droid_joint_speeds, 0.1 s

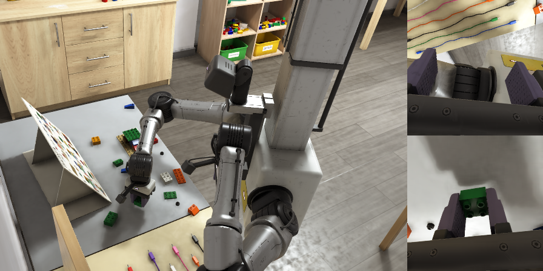R joints 76 27 -90 113 76 -89 20, 432 -51 51, 0 0 -100, 92 -40 0, 30. L joints 128 54 -63 136 149 -108 98, 200 223 427, 1 1 -100, 1 -100 -1, 94. Torso joints 200. Base. Camera 351 903 1182, -9 -76 -64, -99 2 11

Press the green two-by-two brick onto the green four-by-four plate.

[0.08, 0.63, 0.14, 0.18, 0.16, -0.09, -0.03, 0.99, 0.00, 0.01, 0.00, -0.01, 0.00, -0.02, -0.01, 0.00, 0.000, 0.000, 0.000, 0.00]
